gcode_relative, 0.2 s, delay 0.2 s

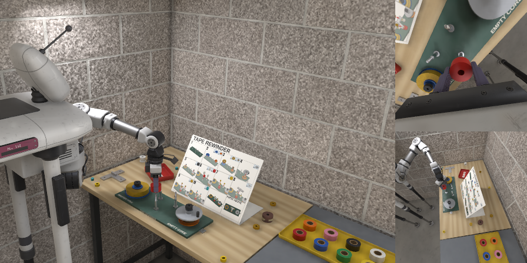R 620 -61 132, 1 0 -100, -65 -76 0, 46. Base. Camera -405 -1215 996, 69 62 -36, 68 -74 3

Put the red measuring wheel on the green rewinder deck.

G91 G1 X0.2 Y0.1 Z-20.3 A0.0 B0.0 C0.0 S36.1
